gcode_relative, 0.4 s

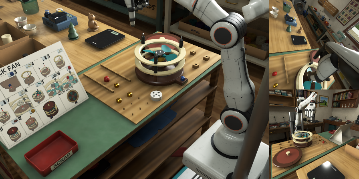R 653 -3 324, 1 0 -100, 69 -72 0, 41, tips 21 24 177, 21 110 178, 9 62 105, -14 57 94, -31 55 85. Base. Camera -240 860 883, 56 -54 -62, -71 -70 -3

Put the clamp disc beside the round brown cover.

G91 G1 X-63.5 Y-68.1 Z-11.9 A0.1 B0.0 C1.4 S40.4
M100 (thumb) -0.1 1.3 0.1
M100 (index) -0.1 -3.4 0.0
M100 (middle) -0.5 -0.2 0.3
